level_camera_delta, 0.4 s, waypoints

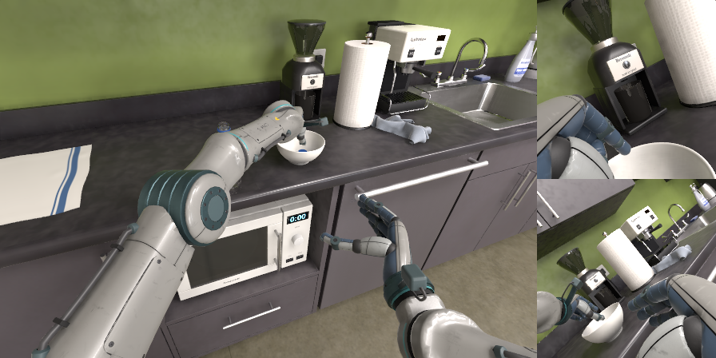R 141 343 362, -69 13 71, 70 -14 70, 93, tips 15 -10 122, 21 104 119, 4 105 123, -13 106 119, -29 102 98. L 101 366 751, 32 85 42, 5 43 -90, 22, tips 15 -19 122, 15 -77 123, 6 -36 87, -8 -32 78, -18 -32 70. Camera 456, 0 58 82, 100 0 0

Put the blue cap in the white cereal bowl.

R500500500t500500500i500500500m500500500r500499500l500500500 L489426451499500500499t500500500i500500500m500500500r500500499l501500500
